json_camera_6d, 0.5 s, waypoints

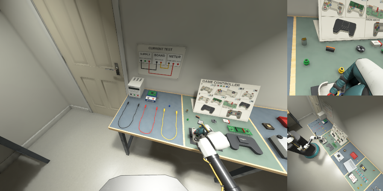R 380 257 685, -27 47 84, 76 -42 49, 1, tips 15 35 125, 16 57 126, 7 45 65, -10 42 57, -21 41 52. Base. Camera 691, 0 -76 -65
{"arm": {"position": [0.380, 0.257, 0.685], "rotation": [-0.586, -0.772, 0.245, 0.763, -0.425, 0.487], "gripper": 0.001, "thumb": [0.015, 0.035, 0.125], "index": [0.016, 0.057, 0.126], "middle": [0.007, 0.045, 0.065], "ring": [-0.010, 0.042, 0.057], "little": [-0.021, 0.041, 0.052]}, "base": [0.000, 0.000, 0.000]}

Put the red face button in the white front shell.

{"arm": {"position": [0.380, 0.258, 0.686], "rotation": [-0.586, -0.773, 0.244, 0.764, -0.426, 0.485], "gripper": 0.000, "thumb": [0.016, 0.043, 0.123], "index": [0.017, 0.049, 0.123], "middle": [0.006, 0.045, 0.065], "ring": [-0.010, 0.042, 0.058], "little": [-0.021, 0.041, 0.053]}, "base": [0.000, 0.000, 0.000]}
